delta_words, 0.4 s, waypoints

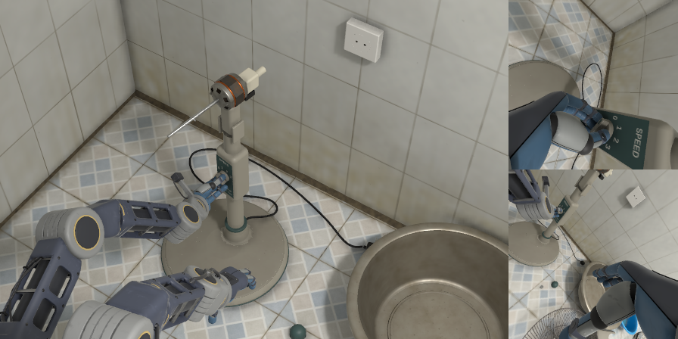R -67 1438 813, 0 100 0, 55 0 83, 81, tips 13 -10 103, 18 89 104, 3 90 105, -11 90 102. L -100 1624 1247, 69 0 72, 40 -83 -38, 13, tips 13 -28 103, 18 -53 104, 3 -54 105, -10 -50 102. Camera 1950, -1 79 62, 100 1 0

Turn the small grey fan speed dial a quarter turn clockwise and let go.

R right 0 tipaway 0 L right 2 up 1 away 2 tipaway 16 tipleft 16 close 13t501485495i499508498m500506498r500501500
